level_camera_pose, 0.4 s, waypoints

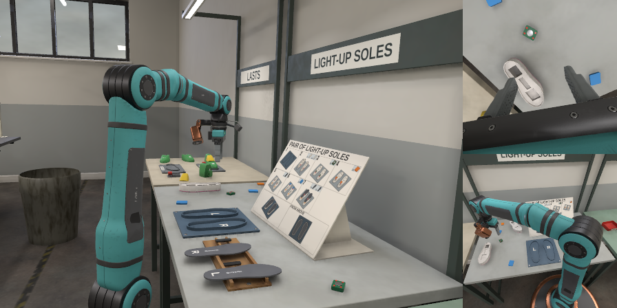R -48 236 1479, 0 100 -1, -7 -1 -100, 74. Camera 398, 0 15 99, 100 -2 0
R488559620500600499493499400074

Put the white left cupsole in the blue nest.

R477571639500600500525500403074
